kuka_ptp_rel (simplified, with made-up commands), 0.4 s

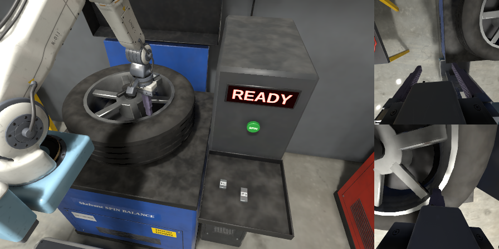R joints 14 46 111 0 22 1, 680 -282 12, 1 0 -100, -25 -97 0, 0. L joints 17 14 107 0 59 -17, 644 294 256, 0 0 -100, 0 -100 0, 80. Torso joints 757. Camera 62 -552 570, 71 14 -69, 19 -98 0

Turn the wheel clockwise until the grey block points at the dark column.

R: PTP_REL {A1 -11.93, A2 -3.13, A3 10.20, A4 1.12, A5 -7.35, A6 24.37}
